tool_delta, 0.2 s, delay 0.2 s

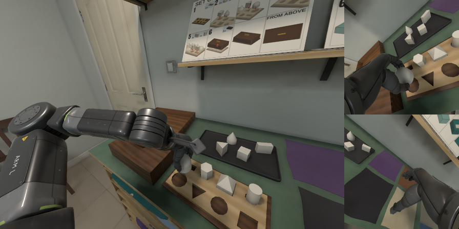R 465 145 23, 0 100 0, 56 0 83, 96, tips 15 -12 123, 21 106 124, 4 106 125, -13 107 122, -28 104 102. L 9 321 292, 1 100 1, -54 2 -84, 49, tips 15 -14 124, 24 -77 125, 6 -78 125, -10 -42 56, -22 -42 51. Base. Head 34 17. Camera 429, -4 43 90, 100 10 0

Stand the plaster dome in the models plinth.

R500500500 L483515525500500498485t501482497i499509499m500509498r500501500l500500500 B500500500
